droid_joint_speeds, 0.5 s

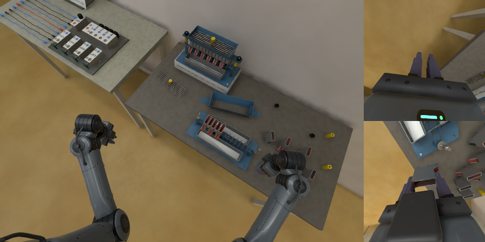R joints -6 -9 30 107 -35 -99 -46, 355 -353 174, 0 -1 -100, 76 -65 1, 54. L joints -3 -10 32 110 -27 -105 -96, 361 370 206, 0 0 -100, 100 0 0, 17. Torso joints 659. Base. Camera 215 9 966, 36 6 -93, 16 -99 0

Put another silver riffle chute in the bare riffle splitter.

[0.19, 0.07, -0.51, -0.16, 0.02, -0.12, 0.27, 0.48, 0.00, 0.00, 0.00, 0.00, 0.00, 0.00, 0.00, 0.82, 0.000, 0.000, 0.000, 0.000]
